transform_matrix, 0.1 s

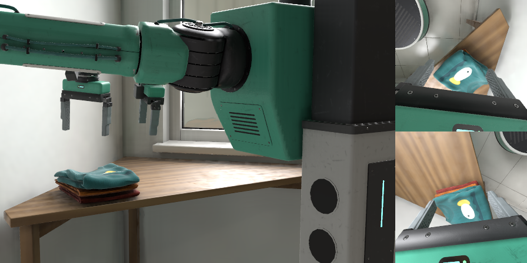R 491 132 203, 20 0 -98, -96 21 -20, 103. L 447 331 209, 9 1 -100, 80 60 8, 104. Base. Camera -726 777 347, 83 -55 -12, -56 -83 1
right matrix: -0.206 -0.957 0.205 0.491 -0.977 0.211 0.000 0.132 -0.043 -0.200 -0.979 0.203; gripper: 0.103
left matrix: -0.597 0.797 0.094 0.447 0.801 0.599 0.008 0.331 -0.050 0.080 -0.996 0.209; gripper: 0.104
base: 0.000 0.000 0.000

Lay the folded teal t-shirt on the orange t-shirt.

right matrix: -0.243 -0.959 0.147 0.515 -0.969 0.246 0.000 0.116 -0.036 -0.142 -0.989 0.225; gripper: 0.110
left matrix: -0.692 0.721 0.036 0.454 0.722 0.692 0.011 0.325 -0.018 0.034 -0.999 0.226; gripper: 0.110
